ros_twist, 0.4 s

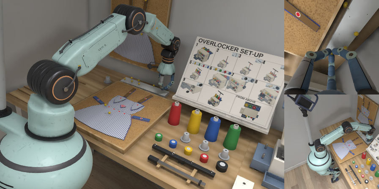R 615 -115 39, -1 0 -100, 100 -2 -1, 4, tips 0 -9 146, 9 5 146, -9 5 146. Base. Camera -525 -574 668, 78 40 -49, 50 -86 9

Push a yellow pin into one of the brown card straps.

twist: {linear: {x: 0.000, y: 0.000, z: 0.014}, angular: {x: 0.00, y: 0.00, z: 0.00}}
gripper: {position: 0.005}
thumb: {thumb_x: 0.000, thumb_y: 0.000, thumb_z: 0.000}
index: {index_x: 0.000, index_y: 0.000, index_z: 0.000}
middle: {middle_x: 0.000, middle_y: 0.000, middle_z: 0.000}
cmd_vel: {linear: {x: 0.000, y: 0.000}, angular: {z: 0.000}}
